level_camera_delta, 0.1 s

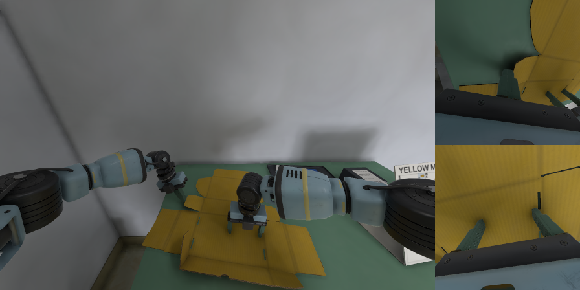R 99 515 318, 0 100 1, 99 0 -13, 95. L -148 498 450, 38 92 -5, 92 -38 -11, 0. Base. Camera 530, 0 46 89, 100 0 0

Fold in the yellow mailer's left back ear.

R501516497499499499501 L519484498499501494500 B500500500
